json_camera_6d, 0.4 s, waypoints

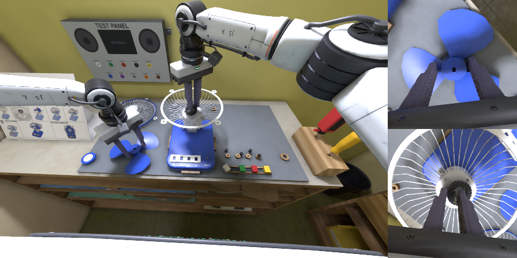R -2 -94 504, 1 64 77, -82 44 -36, 21. L -237 79 524, 0 65 76, -65 57 -50, 59. Camera 489, 0 -65 -76
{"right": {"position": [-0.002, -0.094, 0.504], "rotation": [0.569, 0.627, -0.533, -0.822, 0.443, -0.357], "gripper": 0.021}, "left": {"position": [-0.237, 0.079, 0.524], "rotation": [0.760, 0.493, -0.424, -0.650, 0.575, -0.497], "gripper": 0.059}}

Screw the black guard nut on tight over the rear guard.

{"right": {"position": [-0.008, -0.089, 0.503], "rotation": [0.577, 0.621, -0.531, -0.817, 0.437, -0.377], "gripper": 0.000}, "left": {"position": [-0.238, 0.080, 0.524], "rotation": [0.754, 0.501, -0.424, -0.656, 0.571, -0.493], "gripper": 0.059}}
